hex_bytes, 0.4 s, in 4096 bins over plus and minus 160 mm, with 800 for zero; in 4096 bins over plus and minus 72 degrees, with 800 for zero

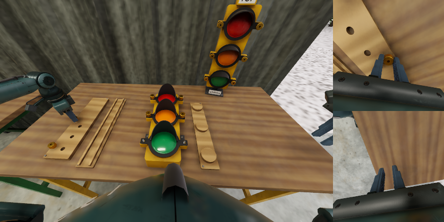R 463 285 184, 0 100 0, 6 0 100, 20. L -470 419 387, 1 100 0, -71 1 71, 24. Base. Head 3 44. Camera 1308, 0 69 72, 100 0 0

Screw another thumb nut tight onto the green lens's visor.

800800800800800800D267C77916E88018007B9FFF800800800800800
